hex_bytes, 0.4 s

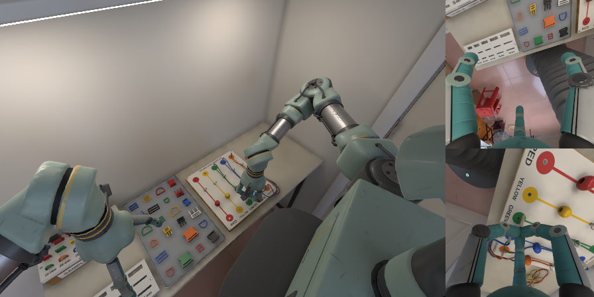R 105 717 416, -2 100 -4, -55 2 84, 0, tips 0 -8 134, 6 5 134, -7 4 134. L -207 467 135, 0 100 0, 62 0 78, 142, tips 0 82 147, 71 -41 147, -71 -41 147. Base. Camera 1537, 0 73 69, 100 1 0

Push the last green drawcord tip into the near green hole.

7BF7D97ED81982B833FFF8008008008008008008008008007FC8067FD800800800000800800800800800800800800800800800800
